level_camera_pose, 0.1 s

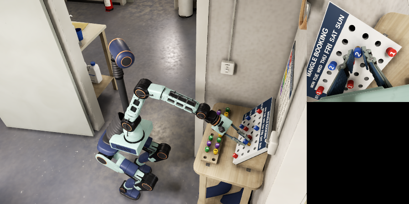R 379 1187 911, 76 57 -32, -64 58 -50, 24. Base. Camera 2115, -7 68 73, 100 10 0
R595797478576557468436558450024 B500500500

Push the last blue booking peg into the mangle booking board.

R598799477576557468436558450000
